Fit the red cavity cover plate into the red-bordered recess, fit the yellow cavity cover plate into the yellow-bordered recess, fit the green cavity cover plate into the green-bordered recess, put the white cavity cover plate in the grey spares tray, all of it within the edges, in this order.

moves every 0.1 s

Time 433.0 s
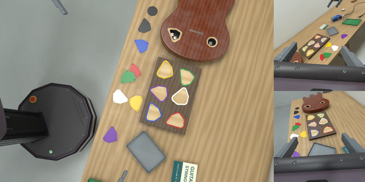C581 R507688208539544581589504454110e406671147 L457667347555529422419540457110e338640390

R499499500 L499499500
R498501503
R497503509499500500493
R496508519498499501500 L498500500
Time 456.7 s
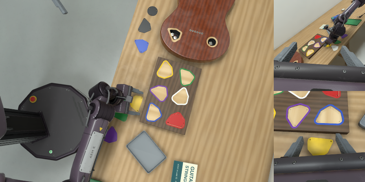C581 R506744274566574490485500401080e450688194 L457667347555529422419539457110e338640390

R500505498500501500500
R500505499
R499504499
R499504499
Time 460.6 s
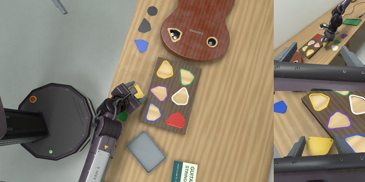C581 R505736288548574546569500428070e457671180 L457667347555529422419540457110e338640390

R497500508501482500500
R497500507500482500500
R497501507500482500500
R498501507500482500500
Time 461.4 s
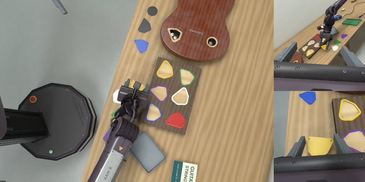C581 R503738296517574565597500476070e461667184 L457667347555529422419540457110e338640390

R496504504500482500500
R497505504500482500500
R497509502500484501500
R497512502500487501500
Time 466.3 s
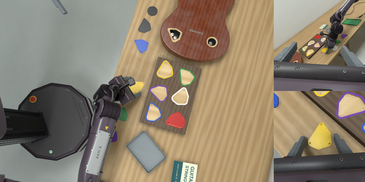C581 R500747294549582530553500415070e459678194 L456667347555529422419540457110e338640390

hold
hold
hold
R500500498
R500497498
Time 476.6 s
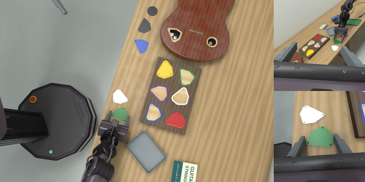C581 R483746262517575563596500473070e448654158 L457667347555529422419540457110e338640390

R499486500
R499483499
R499485499
R499490500
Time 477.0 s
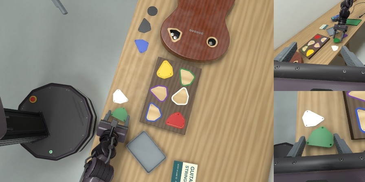C581 R483741262518575563596500473070e446651156 L457667347555529422419540457110e338640390

hold
R500498500
hold
hold
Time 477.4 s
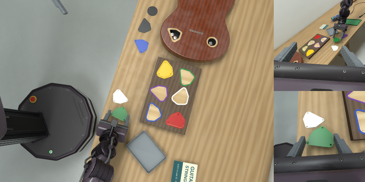C581 R483739262518575563596500473070e446651156 L457667347555529422419539457110e338640390

R501494500500501500500
R504487502500503500500
R513480507499508500500
R523477513499512500500e513496510
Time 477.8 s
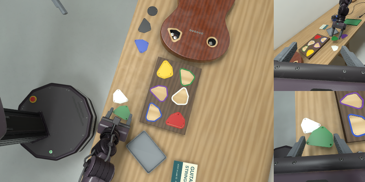C581 R488733265523576561594500465070e447650156 L457667347555529422419540457110e338640390

R534479520499515500500
R542486524499517500500
R545492526499518500500
R546496527499518500500
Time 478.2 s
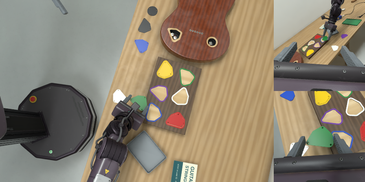C581 R507728276537577552582500442070e457652167 L457667347555529422419539457110e338640390

R546498527500518500500
R545499526500518500500
R545499526499518500500
R545499526499518500500
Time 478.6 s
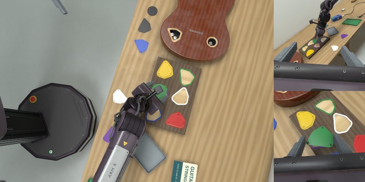C581 R527728288549577540563500422070e467657187 L457667347555529422419540457110e338640390

R546500526499518500500
R545503525499518500500
R542507523500517500500
R538511521500516500500
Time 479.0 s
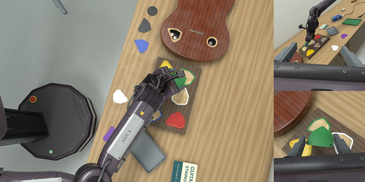C581 R547730299557578525541500409070e471659212 L457667347555529422419539457110e338640390

R530517516500515500500
R522522511500512500500
R512521504500508500500
R503514499
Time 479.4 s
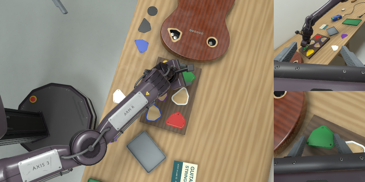C581 R555739304559579516525500403070e467661235 L457667347555529422419539457110e338640390

R500506497500501499500
hold
hold
hold
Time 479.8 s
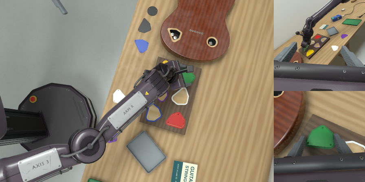C581 R556740304560578516525500403070e466662237 L457667347555529422419540457110e338640390

hold
R498499498
R498500498
R497502497
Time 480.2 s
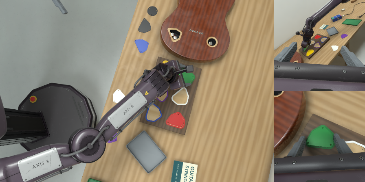C581 R555741304560579516525500403070e466662237 L457667347555529422419540457110e338640390

R497503498
R498504498
R498503498
R499501498
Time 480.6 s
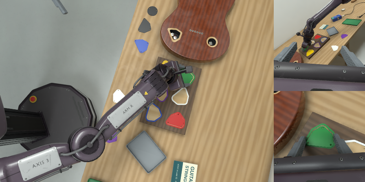C581 R555742304560578516525500403070e465663237 L457667347555529422419540457110e338640390

R500499499
R501499499
R501499498500500500510
R500499498500500500507
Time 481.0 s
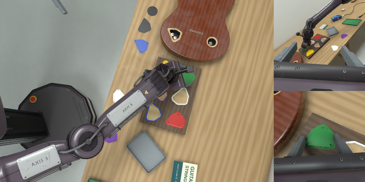C581 R556742304560579516525500403070e464663239 L457667347555529422419540457110e338640390

hold
hold
hold
hold
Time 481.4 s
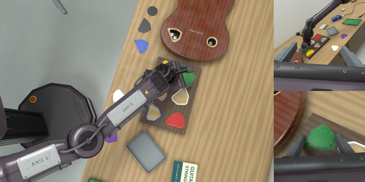C581 R556742304560579516525500403077e464663240 L457667347555529422419540457110e338640390

hold
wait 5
R496499497
hold
hold
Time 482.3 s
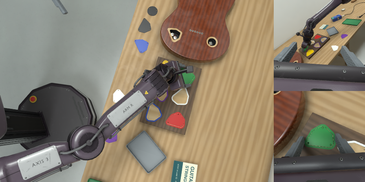C581 R556742304560579516525500403077e465663238 L457667347555529422419539457110e338640390

R497493497
R495486496
R488476495
R478471492
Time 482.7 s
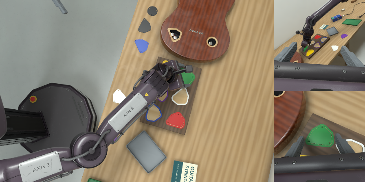C581 R553737303560579515525500403077e468661231 L457667347555529422419539457110e338640390

R467473488500499500500
R458480486500498501500
R453489485
R451494485499499501497e499503473
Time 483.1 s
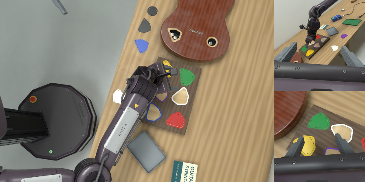C581 R539728298559579517527500404077e470661213 L457667347555529422419540457110e338640390

R449498485499499501497
R450500484500499501500
R449502484
R450501484500499502500
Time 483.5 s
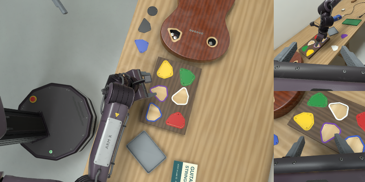C581 R517728292559579517529500404074e468664202 L457667347555529422419539457110e338640390

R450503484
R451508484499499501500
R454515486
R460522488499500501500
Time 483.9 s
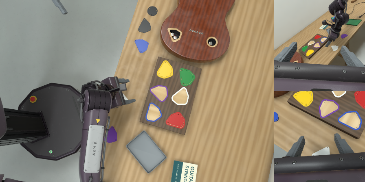C581 R496730286557580518530500405074e465669196 L457667347555529422419539457110e338640390

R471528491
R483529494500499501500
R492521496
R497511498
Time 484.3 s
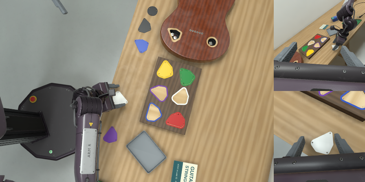C581 R485743282556581518531500405074e463671194 L457667347555529422419539457110e338640390

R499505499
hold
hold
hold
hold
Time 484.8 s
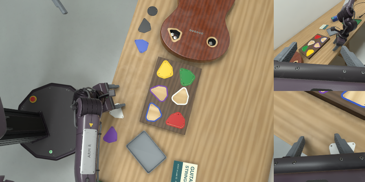C581 R485744282556581518531500405074e463671193 L457667347555529422419540457110e338640390

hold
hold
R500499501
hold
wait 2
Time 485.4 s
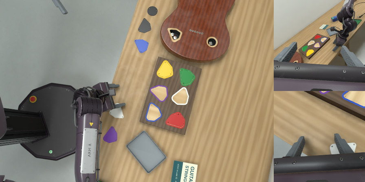C581 R485744283556581518531500405074e463671194 L457667347555529422419539457110e338640390

R499496497500502500500
R499493494500504500500
R498491488500508500500
R498490483500512500500
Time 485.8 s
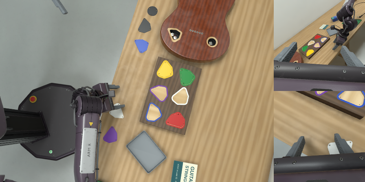C581 R485741280557581514525500403074e461674194 L457667347555529422419539457110e338640390

R498493484500511500500
R498496490500508499500e489519507
R498498493501507499500e471536503
R498500490500507500500e456547499
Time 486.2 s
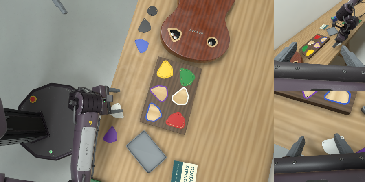C581 R484739276559581508511501401074e453686196 L457667347555529422419539457110e338640390

R498501485499508500500e455539499
R498504482499510500500e465525497
R497508481500512500500e476514494
R498509485500509499500e490504493
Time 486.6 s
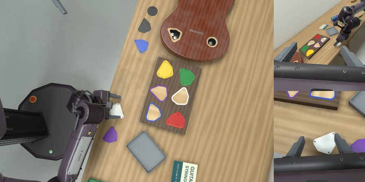C581 R483742269558581498496500400074e436698194 L456667347555529422419540457110e338640390

R499508491500505499500e503497493
R499505495e505495496
R499502498500501500500e503497499
hold
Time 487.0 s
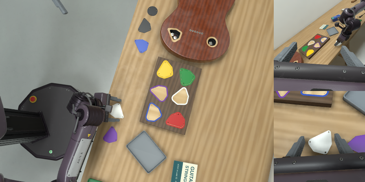C581 R483744267559581495492500400074e437698192 L457667347555529422419539457110e338640390

R499499499
hold
hold
R500501499
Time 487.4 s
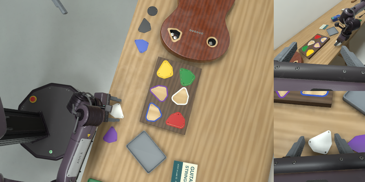C581 R483744267559581495491500400074e437698192 L457667347555529422419540457110e338640390

R499504499
R499505498
R499504498
R500503499e507493495
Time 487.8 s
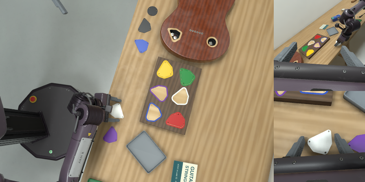C581 R483746267559581495491500400074e440695191 L457667347555529422419539457110e338640390

R500503499e506494496
R499501499e504497499
Re502499501
hold
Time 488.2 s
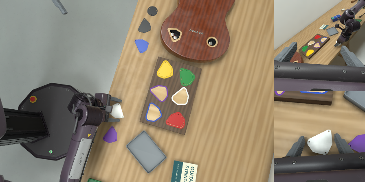C581 R483747267559581495491500400073e441694189 L457667347555529422419540457110e338640390

R499500499500500500487
hold
hold
hold
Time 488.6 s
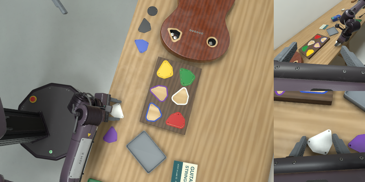C581 R483747267559581495491500400064e441694189 L457667347555529422419539457110e338640390

hold
R499498499
R499495499
R500488500
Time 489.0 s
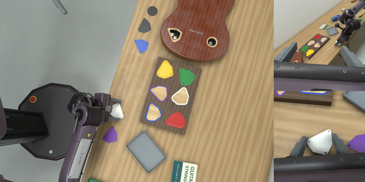C581 R483745267559581495491500400064e440695190 L457667347555529422419539457110e338640390

R499483500
R499484499e481513502
R500489498e488507500
R500493498e495503502
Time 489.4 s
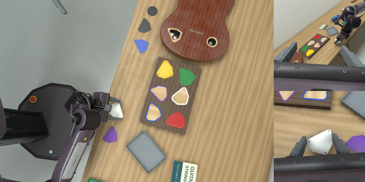C581 R483740267558581495491500400064e431701191 L456667347555529422419540457110e338640390

Re500501502
hold
hold
R502495496500499500500
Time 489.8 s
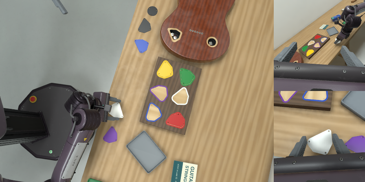C581 R483739267559581495492500400064e431701191 L457667347555529422419539457110e338640390

R505491491500498500500
R512488482500495500500
R519486472500493500500e503487471
R526489464500491500500e516469455
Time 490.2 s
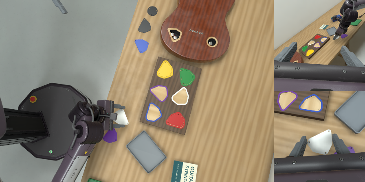C581 R488735260559581498498499400064e429699184 L457667347555529422419540457110e338640390

R529494459501490500500e527448442
R531498457501489500500e520436441
R530500457500489501500e507440450
R530501458501489500500e498447461
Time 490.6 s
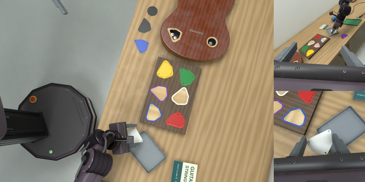C581 R502734241558581508514499401064e437674160 L457667347555529422419540457110e338640390

R529504459501490500500
R525510465500491499500
R519515472500493499500
R511514482500495500500
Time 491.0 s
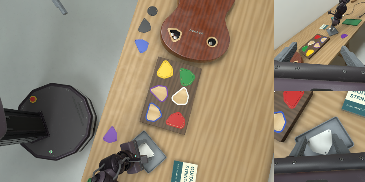C581 R513739225557581516528500404064e434660151 L457667347555529422419540457110e338640390

R504510492
R501505497
hold
hold
hold
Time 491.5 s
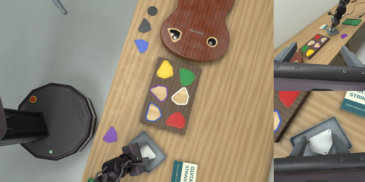C581 R514741224556581517529500404064e434660151 L457667347555529422419540457110e338640390

hold
R497503500
R496506501
R496509501
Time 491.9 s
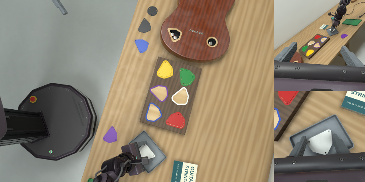C581 R513743224556581517529500404064e434661151 L457667347555529422419540457110e338640390

R498510500501500499500
R499508500
R499504500500499500510
R499501500500499500506
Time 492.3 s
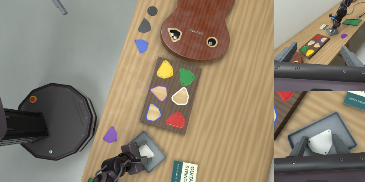C581 R513746225556581518530500405064e433662151 L457667347555529422419540457110e338640390

hold
hold
hold
hold
R499495499
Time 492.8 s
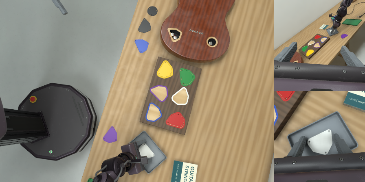C581 R513746225556581518530500405070e433662151 L457667347555529422419540457110e338640390

R498489499
R496480499
R492472499500501500519
R482465498
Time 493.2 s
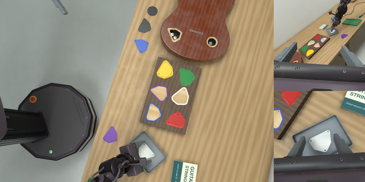C581 R511738224557581518529500404070e433657149 L457667347555529422419540457110e338640390

R473462497500500500538
R469463497
R470467497500500500525
R477477497
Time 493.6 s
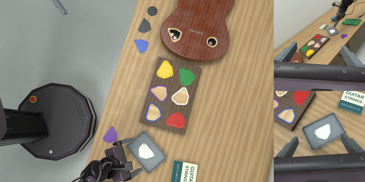C581 R499722223557580518529500404110e431637145 L457667347555529422419540457110e338640390

R486486498
R494493499
R498498499
hold
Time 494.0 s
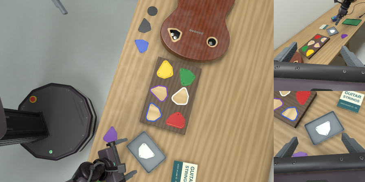C581 R496718223557580517529500404110e430631145 L457667347555529422419539457110e338640390

hold
hold
hold
hold
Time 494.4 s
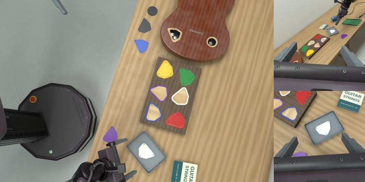C581 R496718223557580517529500404110e430631145 L457667347555529422419540457110e338640390

hold
hold
hold
